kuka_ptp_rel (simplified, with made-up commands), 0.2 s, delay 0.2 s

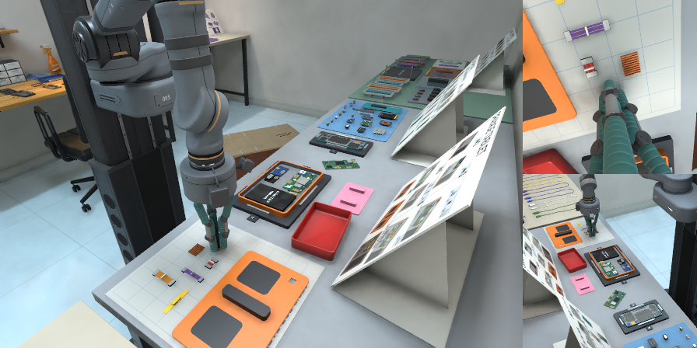R joints 59 -49 51 122 -2 8 51, 444 -188 19, 0 0 -100, -89 -46 0, 9. Torso joints 862. Base. Camera 800 -539 488, -48 71 -52, 83 55 -2

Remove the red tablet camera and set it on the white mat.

PTP_REL {A1 -0.03, A2 -0.01, A3 -0.23, A4 0.14, A5 -0.13, A6 0.10, A7 0.12}
GRIP(23.9)
